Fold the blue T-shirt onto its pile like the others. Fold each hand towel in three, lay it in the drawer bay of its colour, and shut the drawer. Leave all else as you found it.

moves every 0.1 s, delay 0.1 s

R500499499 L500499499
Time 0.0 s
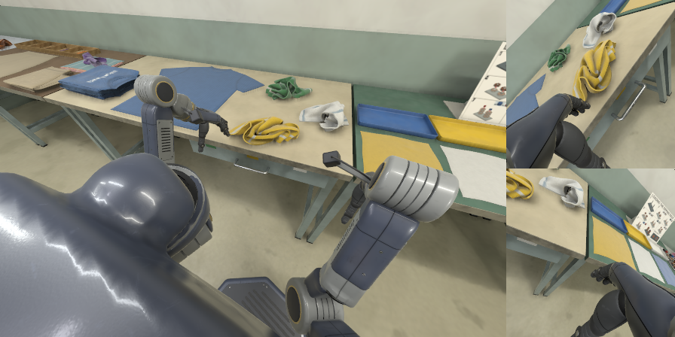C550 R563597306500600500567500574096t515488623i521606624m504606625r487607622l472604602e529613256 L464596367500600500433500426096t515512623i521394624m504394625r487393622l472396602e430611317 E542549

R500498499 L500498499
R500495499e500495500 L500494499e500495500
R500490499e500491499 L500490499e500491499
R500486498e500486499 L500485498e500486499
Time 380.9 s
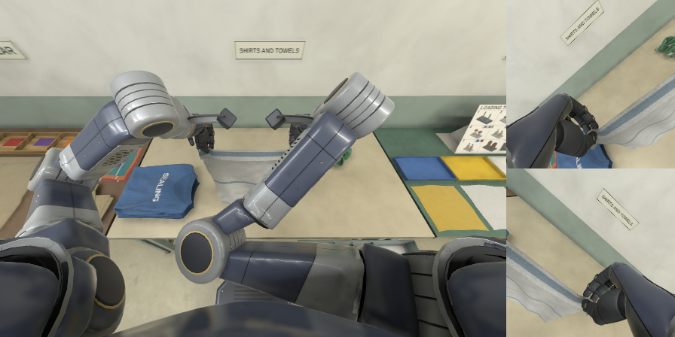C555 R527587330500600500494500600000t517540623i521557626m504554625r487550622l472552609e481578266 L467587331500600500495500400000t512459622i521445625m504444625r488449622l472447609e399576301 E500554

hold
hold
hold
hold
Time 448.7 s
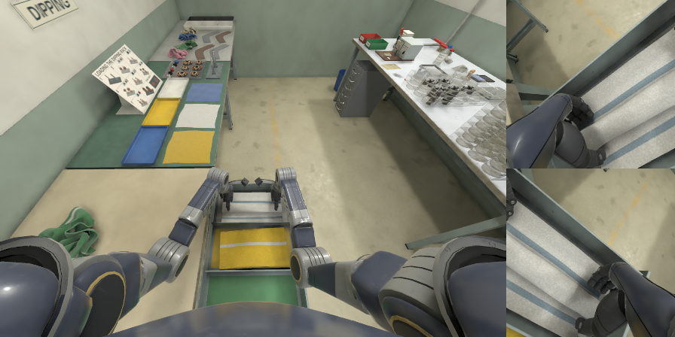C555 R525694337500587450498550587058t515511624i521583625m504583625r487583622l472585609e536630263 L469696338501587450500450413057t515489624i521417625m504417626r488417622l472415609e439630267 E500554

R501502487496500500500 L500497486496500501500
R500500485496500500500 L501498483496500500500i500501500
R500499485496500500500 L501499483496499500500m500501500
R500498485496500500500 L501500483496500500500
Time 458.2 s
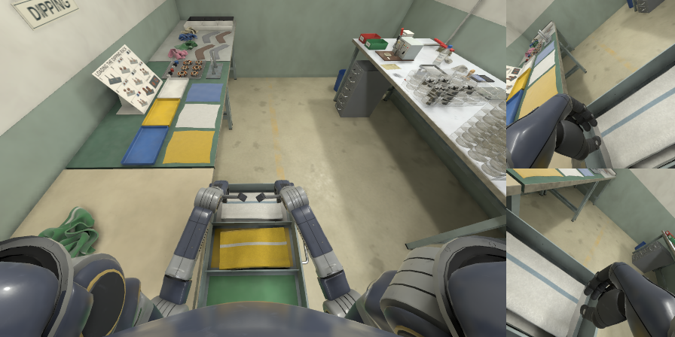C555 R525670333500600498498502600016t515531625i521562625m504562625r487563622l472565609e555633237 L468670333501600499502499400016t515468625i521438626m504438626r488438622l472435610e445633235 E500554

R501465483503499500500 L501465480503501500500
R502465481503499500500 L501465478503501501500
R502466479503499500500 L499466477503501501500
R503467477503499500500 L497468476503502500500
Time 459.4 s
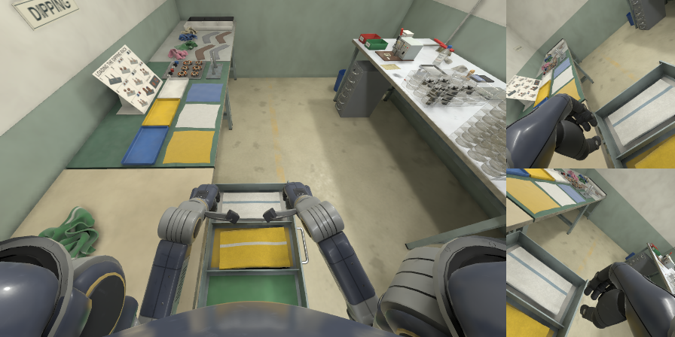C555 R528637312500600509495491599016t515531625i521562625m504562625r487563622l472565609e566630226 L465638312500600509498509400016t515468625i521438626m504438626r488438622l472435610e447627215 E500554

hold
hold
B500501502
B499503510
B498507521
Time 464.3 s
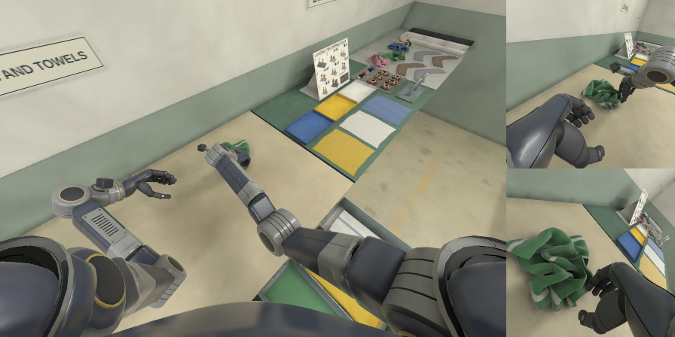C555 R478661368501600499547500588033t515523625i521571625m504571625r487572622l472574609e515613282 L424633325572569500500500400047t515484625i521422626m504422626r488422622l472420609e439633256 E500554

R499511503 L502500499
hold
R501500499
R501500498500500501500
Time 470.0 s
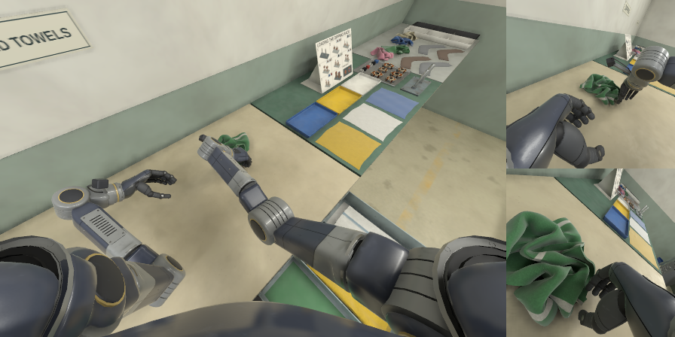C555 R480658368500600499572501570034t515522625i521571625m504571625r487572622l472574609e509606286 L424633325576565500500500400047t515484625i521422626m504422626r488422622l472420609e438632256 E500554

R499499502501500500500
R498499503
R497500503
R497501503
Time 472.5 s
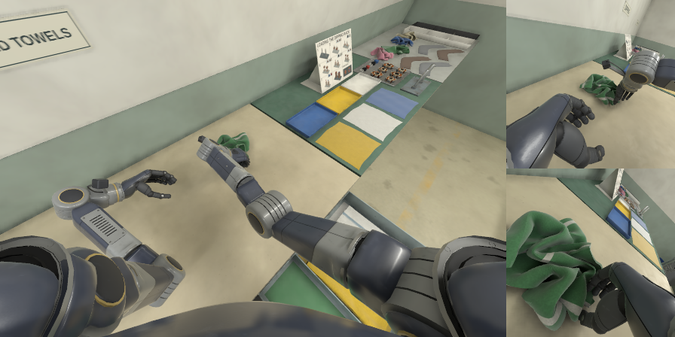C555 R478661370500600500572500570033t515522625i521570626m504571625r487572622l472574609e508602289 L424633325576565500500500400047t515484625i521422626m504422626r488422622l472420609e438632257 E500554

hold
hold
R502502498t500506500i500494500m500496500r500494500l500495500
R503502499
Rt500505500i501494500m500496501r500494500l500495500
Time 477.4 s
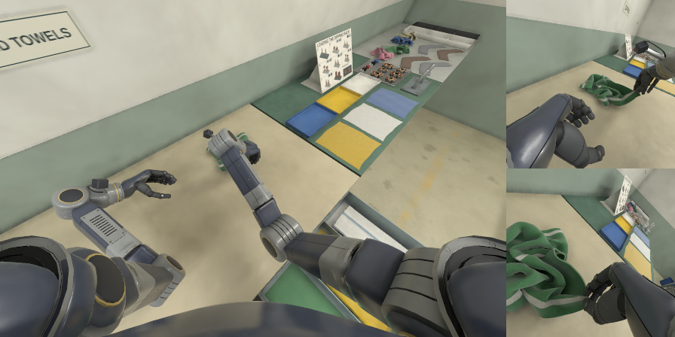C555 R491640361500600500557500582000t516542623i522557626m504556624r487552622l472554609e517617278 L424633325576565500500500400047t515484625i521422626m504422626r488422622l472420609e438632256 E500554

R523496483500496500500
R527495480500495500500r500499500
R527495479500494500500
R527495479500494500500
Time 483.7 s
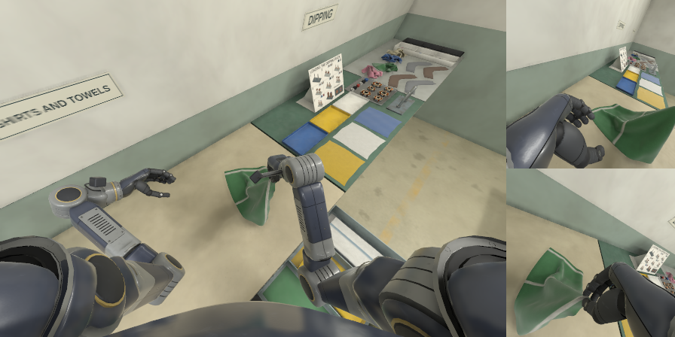C555 R516629332500600500479500598000t517542623i522558626m504555624r487551622l472554609e542634256 L424631325576565500500500400047t515484625i521422626m504422626r488422622l472420609e437633257 E500554

R501479499e499480501 L501480499e499480500
R501479498e499480501 L501479499e499480500
R501480498e500480500 L500480499e500480500
R501483499e501480498 L500482499e501480500
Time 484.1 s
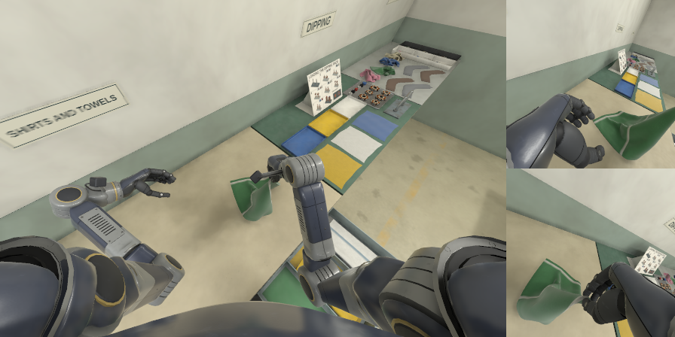C555 R516629332500600500479500598000t517542623i522558626m504555624r487551622l472554609e542634256 L424631325576565500500500400047t515484625i521422626m504422626r488422622l472420609e437633257 E500554

R501486499e503481496 L501485499e502480498
R501490499e502487498 L501490498e501486498
R501495499e500494500 Le500494500
L501498499
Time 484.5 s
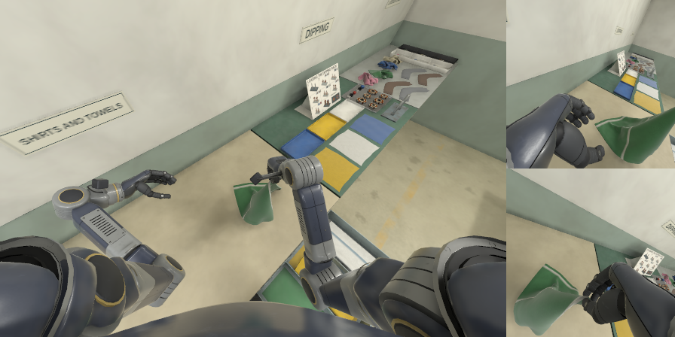C555 R516631332500600500479500598000t517542623i522558626m504555624r487551622l472554609e543633254 L423633325576565500500500400047t515484625i521422626m504422626r488422622l472420609e438633257 E500554

hold
hold
hold
hold
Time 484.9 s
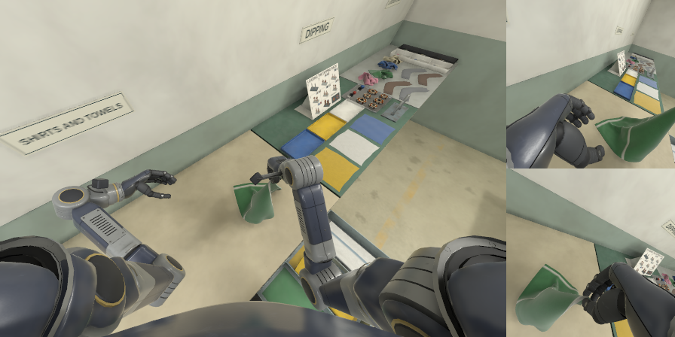C555 R516631332500600500479500598000t517542623i522558626m504555624r487551622l472554609e543633254 L424633325576565500500500400047t515484625i521422626m504422626r488422622l472420609e438632257 E500554

hold
hold
hold
hold
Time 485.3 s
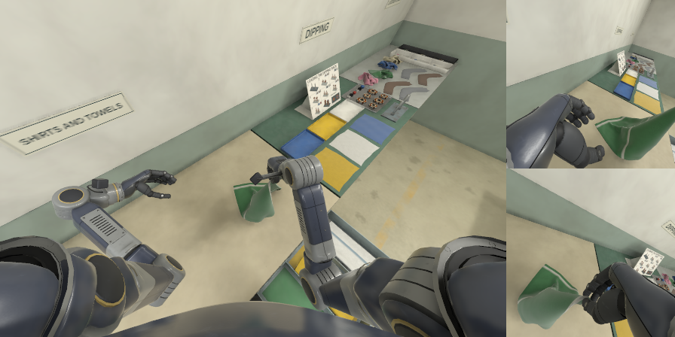C555 R516631332500600500479500598000t517542623i522558626m504555624r487551622l472554609e543633254 L423633325576565500500500400047t515484625i521422626m504422626r488422622l472420609e438632257 E500554

hold
hold
hold
hold
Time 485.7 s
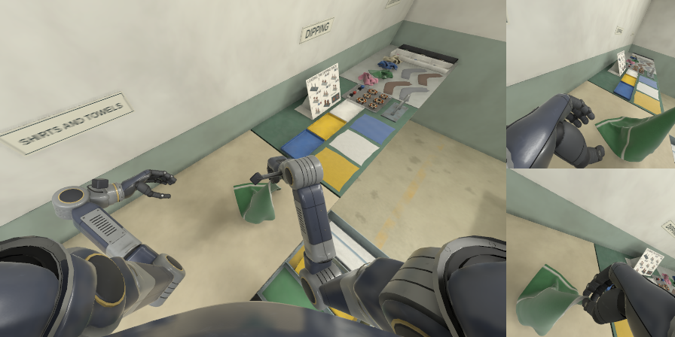C555 R516631332500600500479500598000t517542623i522558626m504555624r487551622l472554609e543633254 L423633325576565500500500400047t515484625i521422626m504422626r488422622l472420609e438632257 E500554

hold
hold
hold
hold
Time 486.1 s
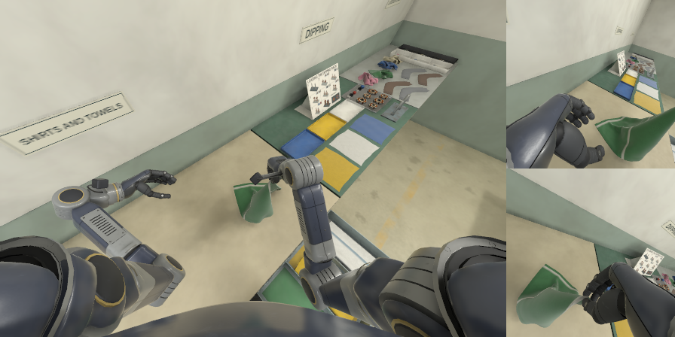C555 R516631332500600500479500598000t517542623i522558626m504555624r487551622l472554609e543633254 L423633325576565500500500400047t515484625i521422626m504422626r488422622l472420609e438632257 E500554

hold
hold
hold
hold
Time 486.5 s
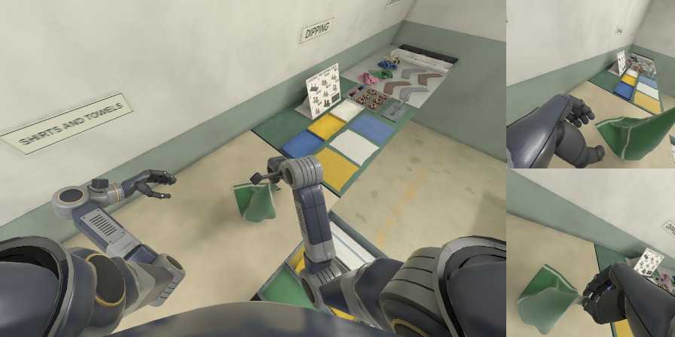C555 R516631332500600500479500598000t517542623i522558626m504555624r487551622l472554609e543633254 L423633325576565500500500400047t515484625i521422626m504422626r488422622l472420609e438632257 E500554

hold
hold
hold
hold
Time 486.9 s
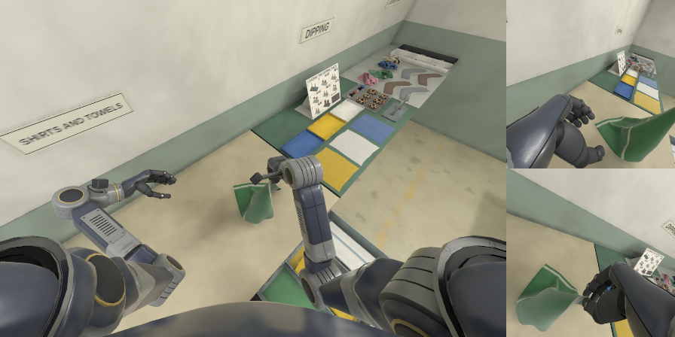C555 R516631332500600500479500598000t517542623i522558626m504555624r487551622l472554609e543633254 L423633325576565500500500400047t515484625i521422626m504422626r488422622l472420609e438632257 E500554

hold
hold
hold
hold
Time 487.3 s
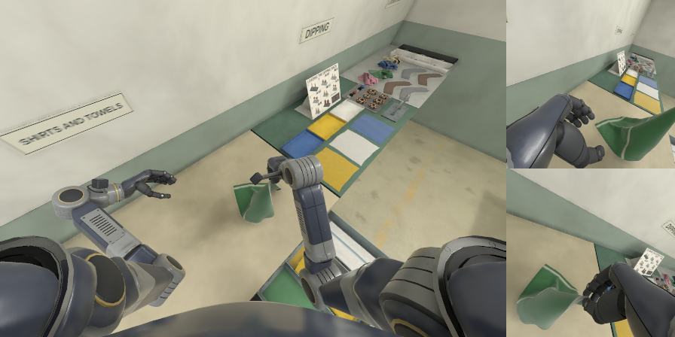C555 R516631332500600500479500598000t517542623i522558626m504555624r487551622l472554609e543633254 L423633325576565500500500400047t515484625i521422626m504422626r488422622l472420609e438632257 E500554

hold
hold
hold
hold
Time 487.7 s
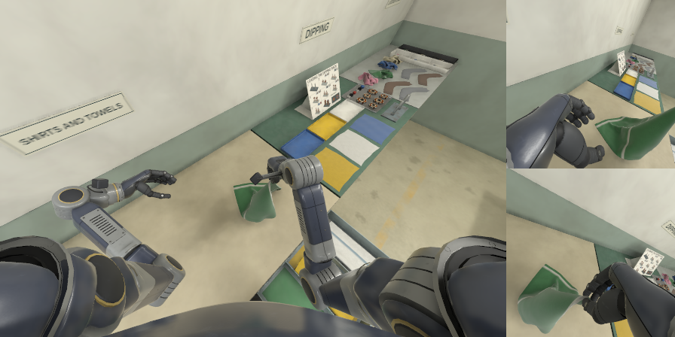C555 R516631332500600500479500598000t517542623i522558626m504555624r487551622l472554609e543633254 L423633325576565500500500400047t515484625i521422626m504422626r488422622l472420609e438632257 E500554

hold
hold
hold
hold
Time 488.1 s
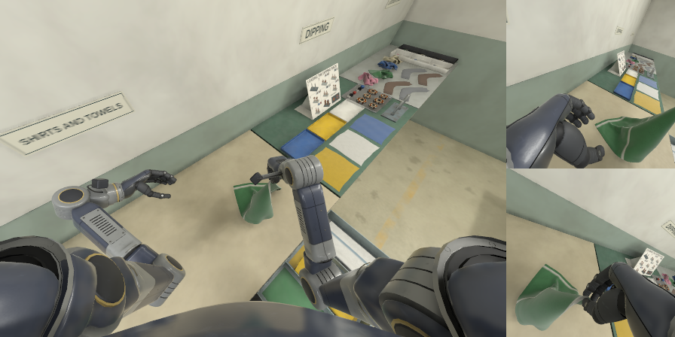C555 R516631332500600500479500598000t517542623i522558626m504555624r487551622l472554609e543633254 L423633325576565500500500400047t515484625i521422626m504422626r488422622l472420609e438632257 E500554

hold
hold
hold
hold
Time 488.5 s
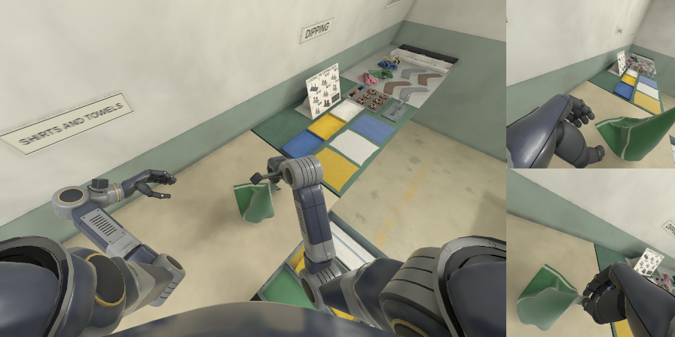C555 R516631332500600500479500598000t517542623i522558626m504555624r487551622l472554609e543633254 L423633325576565500500500400047t515484625i521422626m504422626r488422622l472420609e438632257 E500554

hold
hold
hold
hold
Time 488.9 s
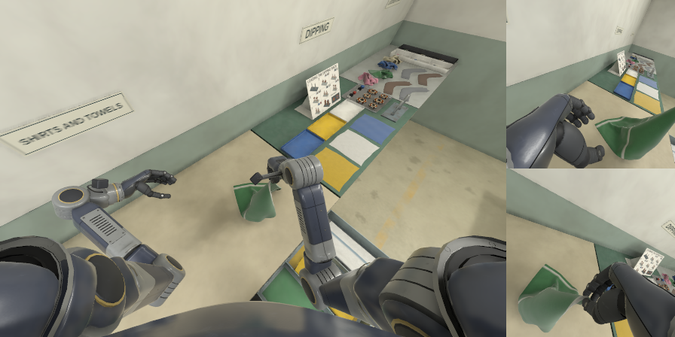C555 R516631332500600500479500598000t517542623i522558626m504555624r487551622l472554609e543633254 L423633325576565500500500400047t515484625i521422626m504422626r488422622l472420609e438632257 E500554

hold
hold
hold
hold
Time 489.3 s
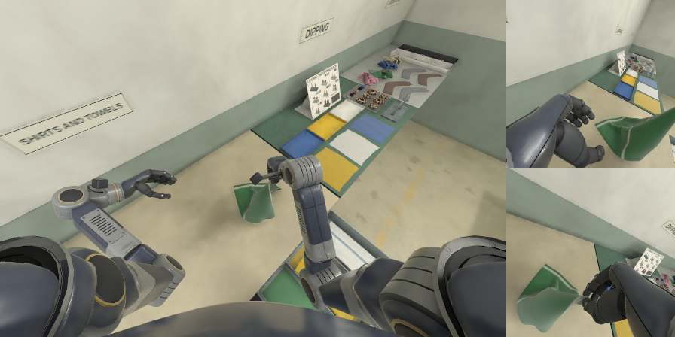C555 R516631332500600500479500598000t517542623i522558626m504555624r487551622l472554609e543633254 L423633325576565500500500400047t515484625i521422626m504422626r488422622l472420609e438632257 E500554

hold
hold
hold
hold
R501493499502501500500
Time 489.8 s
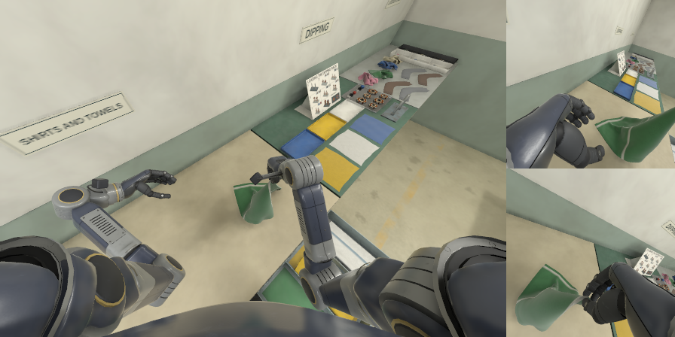C555 R516631332500600500479500598000t517542623i522558626m504555624r487551622l472554609e543633254 L423633325576565500500500400047t515484625i521422626m504422626r488422622l472420609e438632257 E500554

R502486499504502500500
R502478499505503501500
R503472500507503501500t500513495
R503469501508504501500
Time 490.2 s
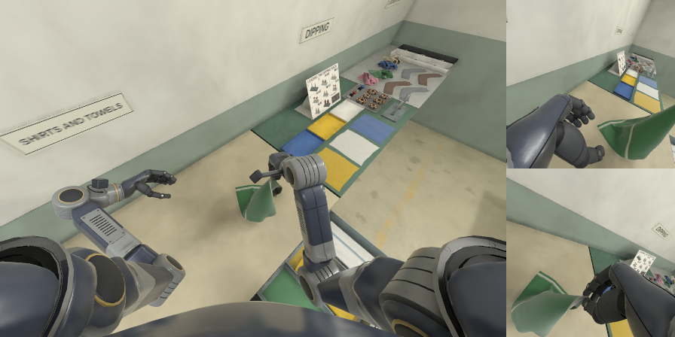C555 R517624332499600507483493598000t517542623i522558626m504555624r487551622l472554609e542632256 L423633325576565500500500400047t515484625i521422626m504422626r488422622l472420609e438632257 E500554

R503470501508504501500l500499500
R502470500508504501500
R502470500507504501500t500513495
R502476500506503501500
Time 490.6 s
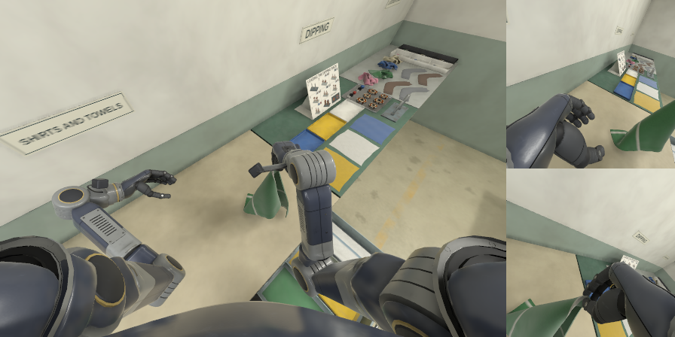C555 R518610334498598519489481598000t517543623i522558626m504556624r487551622l472553609e538631261 L423633325576565500500500400047t515484625i521422626m504422626r488422622l472420609e438632257 E500554

R501484500504502500500
R501491500502501500500
hold
hold
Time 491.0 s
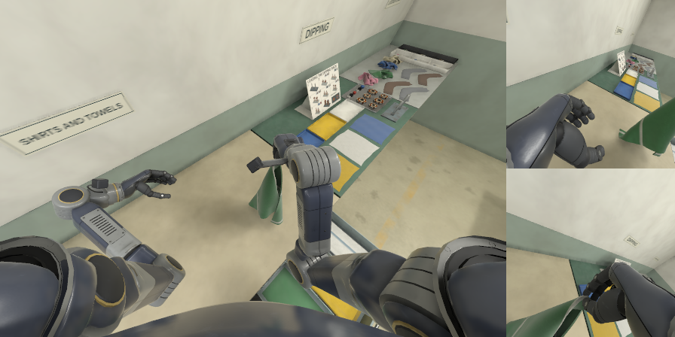C555 R518604334498597524492476597000t517543623i522558626m504556624r487551622l472553609e535629265 L424633325576565500500500400047t515484625i521422626m504422626r488422622l472420609e438632257 E500554

hold
hold
hold
hold
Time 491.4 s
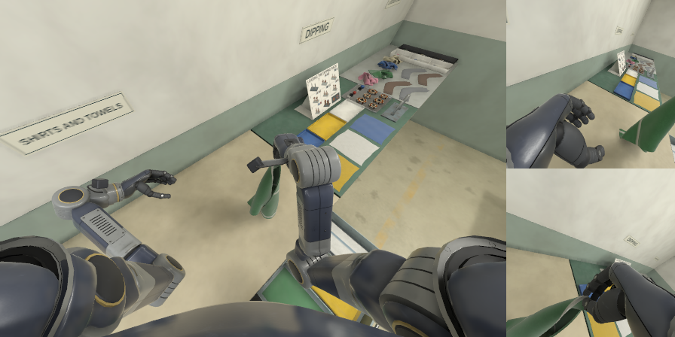C555 R518604334498597524492476597000t517543623i522558626m504556624r487551622l472553609e535629265 L423633325576565500500500400047t515484625i521422626m504422626r488422622l472420609e438632257 E500554

hold
hold
hold
hold
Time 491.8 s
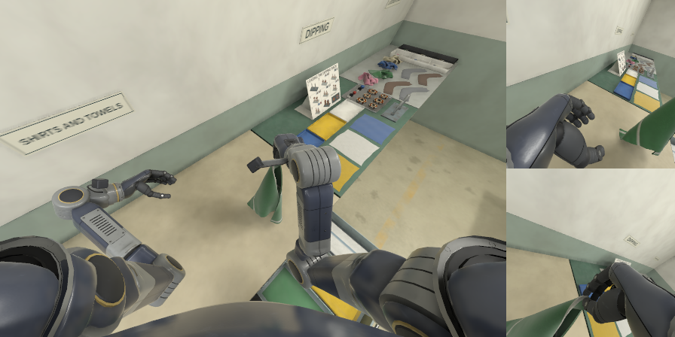C555 R518604334498597524492476597000t517543623i522558626m504556624r487551622l472553609e535629265 L423633325576565500500500400047t515484625i521422626m504422626r488422622l472420609e438632257 E500554

hold
hold
hold
hold
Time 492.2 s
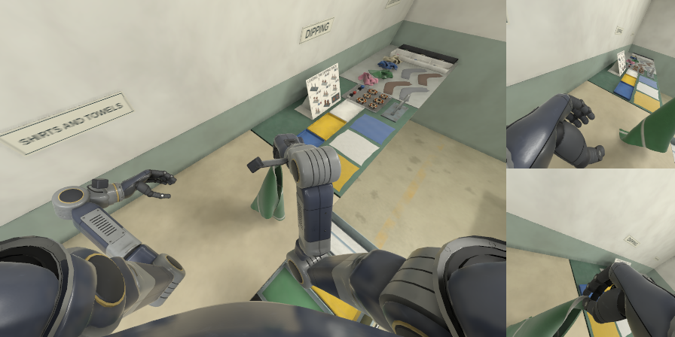C555 R518604334498597524492476597000t517543623i522558626m504556624r487551622l472553609e535629265 L423633325576565500500500400047t515484625i521422626m504422626r488422622l472420609e438632257 E500554

hold
hold
hold
hold
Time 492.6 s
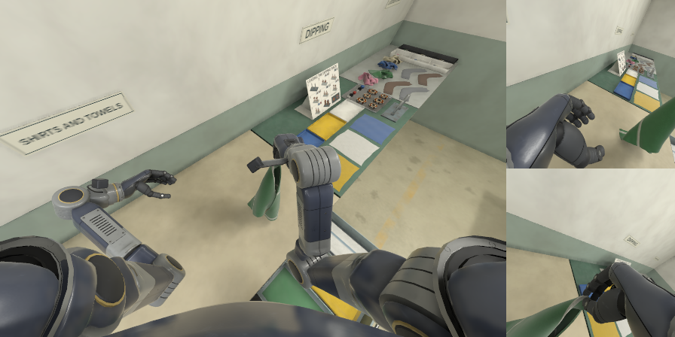C555 R518604334498597524492476597000t517543623i522558626m504556624r487551622l472553609e535629265 L423633325576565500500500400047t515484625i521422626m504422626r488422622l472420609e438632257 E500554

hold
hold
hold
hold
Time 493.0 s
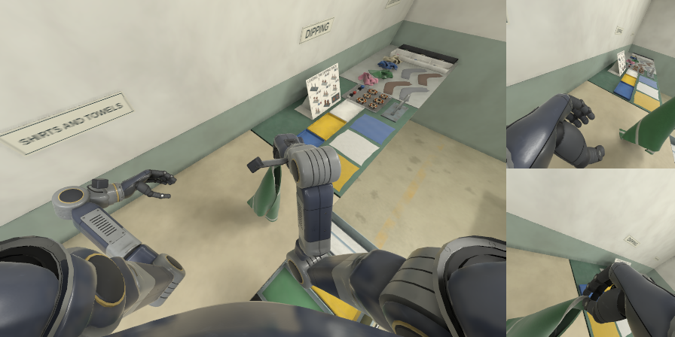C555 R518604334498597524492476597000t517543623i522558626m504556624r487551622l472553609e535629265 L423633325576565500500500400047t515484625i521422626m504422626r488422622l472420609e438632257 E500554

hold
hold
hold
hold
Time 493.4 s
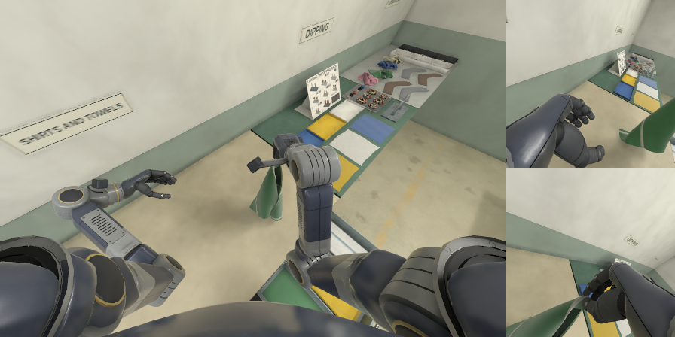C555 R518604334498597524492476597000t517543623i522558626m504556624r487551622l472553609e535629265 L423633325576565500500500400047t515484625i521422626m504422626r488422622l472420609e438632257 E500554

hold
hold
hold
hold
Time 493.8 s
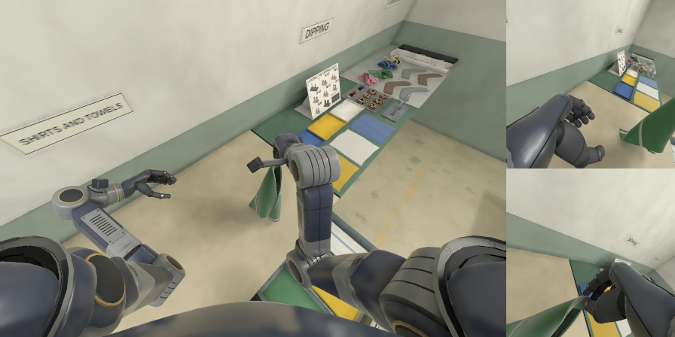C555 R518604334498597524492476597000t517543623i522558626m504556624r487551622l472553609e535629265 L423633325576565500500500400047t515484625i521422626m504422626r488422622l472420609e438632257 E500554

hold
hold
hold
hold
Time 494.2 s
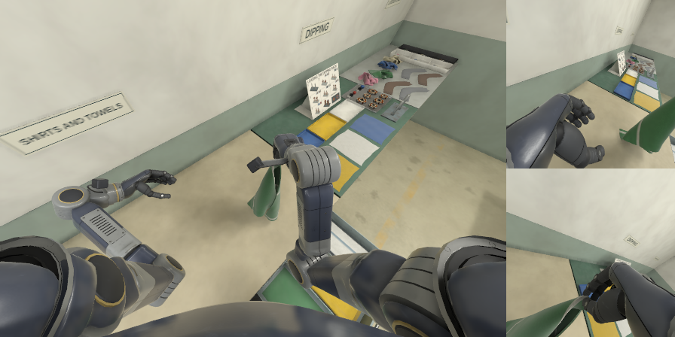C555 R518604334498597524492476597000t517543623i522558626m504556624r487551622l472553609e535629265 L423633325576565500500500400047t515484625i521422626m504422626r488422622l472420609e438632257 E500554

hold
hold
hold
hold
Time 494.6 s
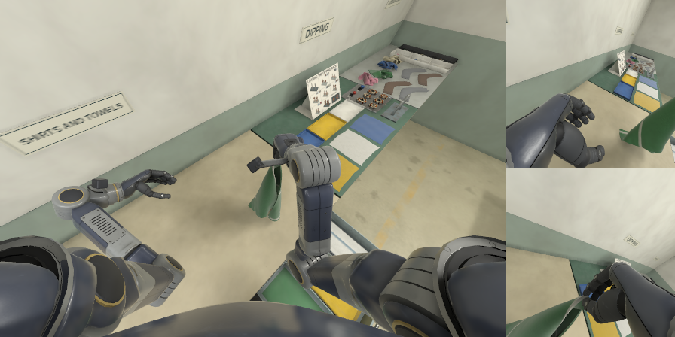C555 R518604334498597524492476597000t517543623i522558626m504556624r487551622l472553609e535629265 L423633325576565500500500400047t515484625i521422626m504422626r488422622l472420609e438632257 E500554

hold
hold
hold
hold
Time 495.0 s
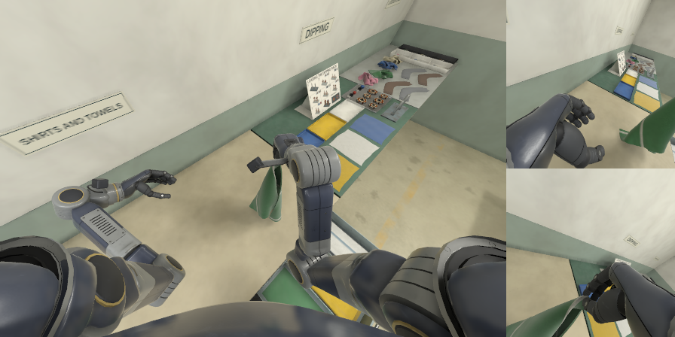C555 R518604334498597524492476597000t517543623i522558626m504556624r487551622l472553609e535629265 L423633325576565500500500400047t515484625i521422626m504422626r488422622l472420609e438632257 E500554

hold
hold
hold
hold
